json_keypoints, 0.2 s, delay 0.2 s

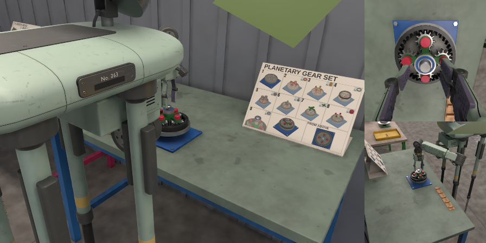R 524 124 154, 0 0 -100, -100 1 0, 55. Base. Camera -328 -575 600, 72 54 -44, 60 -80 1
{"arm": {"points": [524.0, 124.0, 274.1, 561.9, 124.1, 154.2, 486.6, 124.6, 154.1]}, "base": [0.0, 0.0, 0.000]}

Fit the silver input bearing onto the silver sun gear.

{"arm": {"points": [524.1, 123.3, 325.7, 579.1, 123.3, 205.8, 469.5, 124.0, 205.7]}, "base": [-0.1, 0.1, 0.000]}
